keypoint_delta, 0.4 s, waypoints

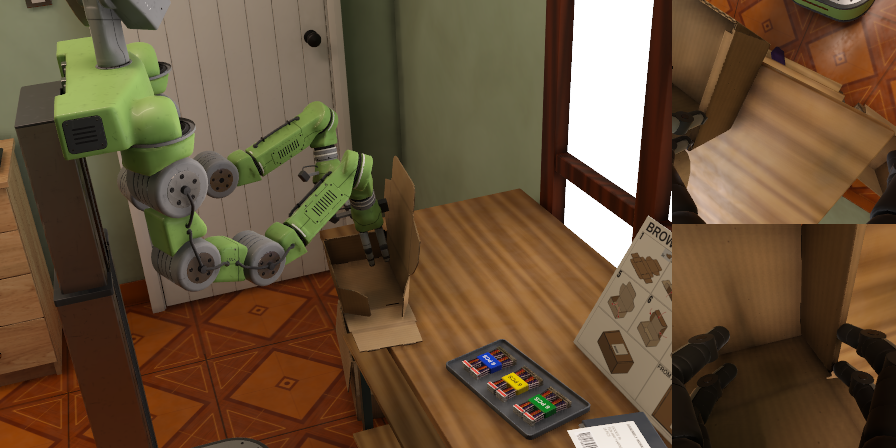R 11 990 1777, 13 93 33, -13 -32 94, 89, tips 19 -53 147, 18 52 146, -18 53 147, -18 -52 147. L -78 976 1903, 11 93 -34, -60 33 73, 126, tips 19 96 132, 18 -95 134, -18 -99 131, -18 97 132. Base. Camera 1842, -4 46 89, 100 8 0

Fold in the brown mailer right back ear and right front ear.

R499517501499493498502514474t500500500i500469501m500500500r500500500 L516522530460486431508478487t500505496i500491493m500496498r500505496 B500500500
